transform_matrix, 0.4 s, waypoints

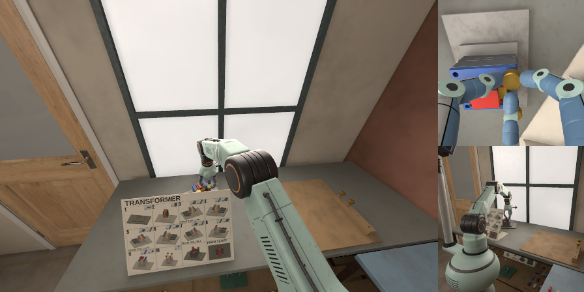R 628 180 121, 0 -1 -100, -98 17 0, 22, tips 0 -19 146, 17 10 146, -16 9 147. Base. Camera 57 198 734, 84 -11 -53, -13 -99 0
matrix: -0.174 -0.985 -0.003 0.628 -0.985 0.174 -0.009 0.180 0.010 0.001 -1.000 0.121; gripper: 0.022; thumb: 0.000 -0.019 0.146; index: 0.017 0.010 0.146; middle: -0.016 0.009 0.147
base: 0.000 0.000 0.000

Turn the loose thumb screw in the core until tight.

matrix: -0.174 -0.985 -0.003 0.628 -0.985 0.174 -0.009 0.180 0.010 0.001 -1.000 0.113; gripper: 0.016; thumb: 0.000 -0.016 0.146; index: 0.015 0.009 0.145; middle: -0.013 0.007 0.146
